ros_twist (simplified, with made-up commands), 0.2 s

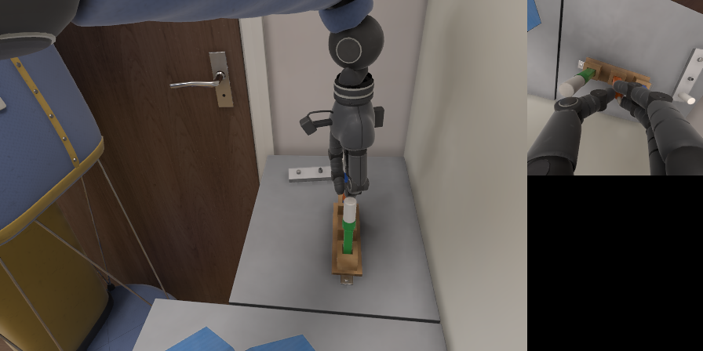R 770 85 139, 1 -1 -100, -38 93 -1, 0, tips 0 -11 176, 15 6 176, -15 17 178. Camera 821 -468 590, -29 74 -60, 95 30 -9

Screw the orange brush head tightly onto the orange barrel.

twist: {linear: {x: -0.004, y: -0.001, z: -0.001}, angular: {x: 0.02, y: 0.00, z: -0.68}}
gripper: {position: 0.000}
thumb: {thumb_x: 0.000, thumb_y: 0.000, thumb_z: 0.000}
index: {index_x: 0.000, index_y: 0.000, index_z: 0.000}
middle: {middle_x: 0.000, middle_y: 0.000, middle_z: 0.000}
